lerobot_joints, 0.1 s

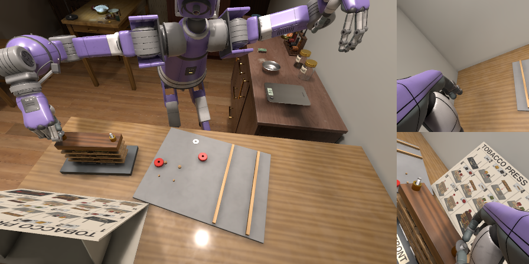R joints 144 113 -91 109 97 -74 -14, 364 -510 966, 1 0 -100, 99 17 1, 8, tips 18 30 107, 19 62 108, 7 44 64, -10 42 57. L joints 161 67 -71 106 96 -109 40, 419 300 1215, 0 0 -100, -100 0 0, 96, tips 15 12 123, 21 -106 124, 4 -106 125, -13 -107 122. Torso joints 333. Base. Camera 837 -228 1438, -61 22 -76, 29 96 4
{"right_j1.pos": 144.5, "right_j2.pos": 113.0, "right_j3.pos": -91.4, "right_j4.pos": 108.5, "right_j5.pos": 96.8, "right_j6.pos": -73.8, "right_j7.pos": -14.3, "right_grip.pos": 8, "right_thumb_x.pos": 17.9, "right_thumb_y.pos": 30.1, "right_thumb_z.pos": 106.9, "right_index_x.pos": 18.6, "right_index_y.pos": 62.2, "right_index_z.pos": 107.8, "right_middle_x.pos": 6.6, "right_middle_y.pos": 44.4, "right_middle_z.pos": 64.4, "right_ring_x.pos": -9.8, "right_ring_y.pos": 42.2, "right_ring_z.pos": 56.9, "left_j1.pos": 160.9, "left_j2.pos": 66.7, "left_j3.pos": -70.8, "left_j4.pos": 106.0, "left_j5.pos": 96.1, "left_j6.pos": -109.2, "left_j7.pos": 40.4, "left_grip.pos": 100, "left_thumb_x.pos": 15.1, "left_thumb_y.pos": 12.0, "left_thumb_z.pos": 123.1, "left_index_x.pos": 21.1, "left_index_y.pos": -105.7, "left_index_z.pos": 124.2, "left_middle_x.pos": 4.0, "left_middle_y.pos": -106.2, "left_middle_z.pos": 125.3, "left_ring_x.pos": -12.5, "left_ring_y.pos": -106.9, "left_ring_z.pos": 121.5, "t1.pos": 333.1, "forward.pos": 0.0, "left.pos": 0.0, "turn_left.pos": 0.0}

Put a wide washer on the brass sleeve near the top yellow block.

{"right_j1.pos": 144.2, "right_j2.pos": 113.3, "right_j3.pos": -92.0, "right_j4.pos": 108.7, "right_j5.pos": 96.7, "right_j6.pos": -72.9, "right_j7.pos": -14.5, "right_grip.pos": 0, "right_thumb_x.pos": 17.1, "right_thumb_y.pos": 32.6, "right_thumb_z.pos": 105.0, "right_index_x.pos": 19.3, "right_index_y.pos": 57.4, "right_index_z.pos": 105.2, "right_middle_x.pos": 6.6, "right_middle_y.pos": 44.4, "right_middle_z.pos": 64.3, "right_ring_x.pos": -9.7, "right_ring_y.pos": 42.2, "right_ring_z.pos": 56.9, "left_j1.pos": 160.9, "left_j2.pos": 66.7, "left_j3.pos": -70.8, "left_j4.pos": 106.0, "left_j5.pos": 96.1, "left_j6.pos": -109.2, "left_j7.pos": 40.4, "left_grip.pos": 100, "left_thumb_x.pos": 15.1, "left_thumb_y.pos": 12.0, "left_thumb_z.pos": 123.1, "left_index_x.pos": 21.1, "left_index_y.pos": -105.7, "left_index_z.pos": 124.2, "left_middle_x.pos": 4.0, "left_middle_y.pos": -106.2, "left_middle_z.pos": 125.3, "left_ring_x.pos": -12.5, "left_ring_y.pos": -106.9, "left_ring_z.pos": 121.5, "t1.pos": 333.1, "forward.pos": -0.2, "left.pos": -0.1, "turn_left.pos": 0.0}
